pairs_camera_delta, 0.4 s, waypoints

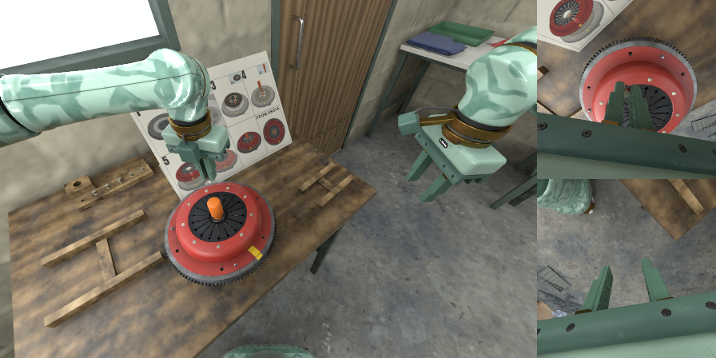R 288 13 405, 1 64 77, -8 -76 64, 40. L -136 -12 482, 0 64 77, 98 17 -14, 9. Base. Head 0 50. Camera 514, 0 -64 -77

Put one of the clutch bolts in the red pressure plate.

R: position x=+0 y=+0 z=+0 rotation rx=+0.0 ry=-0.1 rz=+0.0 | L: position x=+101 y=+18 z=+13 rotation rx=+0.5 ry=+9.3 rz=+11.0 grip=-8 | base forward=+0 left=+0 turn_left=+0.0
